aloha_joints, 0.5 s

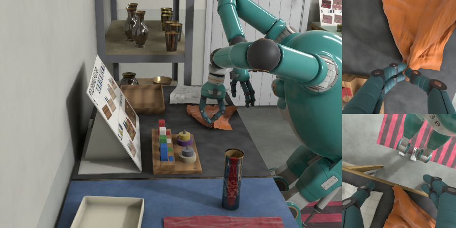R joints 152 47 -108 132 118 -59 -19, 293 -52 43, -14 -7 -99, -45 89 0, 102, tips 0 -61 146, 12 59 147, -12 57 147. L joints 136 77 -102 129 -87 71 -96, 446 182 44, 15 2 -99, -98 -9 -15, 0, tips 0 18 143, 12 8 142, -12 8 143. Torso joints 345. Base. Camera 525 1621 661, 4 -92 -38, -100 -4 1
[2.368, 1.347, -1.778, 2.251, -1.521, 1.248, -1.680, 0.00, 0.000, 0.018, 0.143, 0.012, 0.008, 0.142, -0.012, 0.008, 0.143, 2.652, 0.826, -1.889, 2.306, 2.068, -1.036, -0.324, 0.81, 0.000, -0.061, 0.146, 0.012, 0.059, 0.147, -0.012, 0.057, 0.147, 0.345, 0.000, 0.000, 0.000]

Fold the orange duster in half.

[2.368, 1.348, -1.779, 2.250, -1.524, 1.249, -1.682, 0.00, 0.000, -0.003, 0.133, 0.012, 0.022, 0.133, -0.012, 0.023, 0.132, 2.653, 0.830, -1.860, 2.303, 2.024, -1.058, -0.421, 0.68, 0.000, -0.051, 0.146, 0.012, 0.051, 0.147, -0.012, 0.048, 0.146, 0.345, 0.000, 0.000, 0.000]
